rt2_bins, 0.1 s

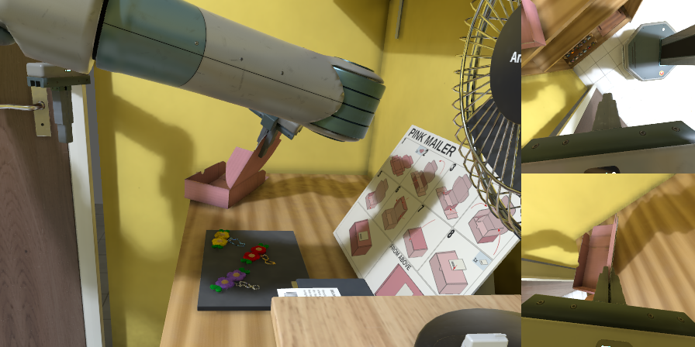R 765 -227 150, 40 46 -80, 4 -88 -48, 2. L 465 130 190, 0 0 -100, -100 -4 0, 0. Base. Camera -195 -672 416, 87 40 -30, 43 -90 5

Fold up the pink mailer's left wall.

0 130 139 128 128 128 131 255 128 128 128 128 128 128 255 128 124 126
